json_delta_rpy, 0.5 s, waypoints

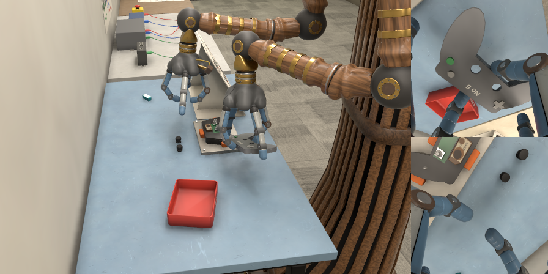R 533 -134 118, 8 10 -99, 100 -1 8, 33, tips 0 -26 163, 146 0 157, 0 26 163, -146 0 157. L 341 143 112, 1 22 -97, -92 -38 -10, 51, tips 0 36 178, 117 0 177, 0 -34 178, -117 0 177. Base. Camera 422 1212 740, 3 -87 -49, -100 -2 -2

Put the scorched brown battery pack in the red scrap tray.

{"right": {"position": {"x": -82.4, "y": 53.6, "z": -32.8}, "rotation": {"roll": -5.4, "pitch": 4.5, "yaw": 9.7}, "thumb": {"thumb_x": 0.0, "thumb_y": -0.4, "thumb_z": 0.0}, "index": {"index_x": -0.5, "index_y": 0.0, "index_z": 0.1}, "middle": {"middle_x": 0.0, "middle_y": 0.4, "middle_z": -0.2}, "ring": {"ring_x": -0.3, "ring_y": 0.0, "ring_z": 0.2}}, "left": {"position": {"x": -57.9, "y": 134.8, "z": -12.3}, "rotation": {"roll": 9.3, "pitch": -3.3, "yaw": 8.9}, "grip": 0.19, "thumb": {"thumb_x": 0.0, "thumb_y": -28.8, "thumb_z": -15.8}, "index": {"index_x": -0.3, "index_y": 0.0, "index_z": 0.2}, "middle": {"middle_x": 0.0, "middle_y": 41.6, "middle_z": -26.5}, "ring": {"ring_x": 0.3, "ring_y": 0.0, "ring_z": 0.2}}, "base": {"forward": 0.0, "left": 0.1, "turn_left": 0.0}}
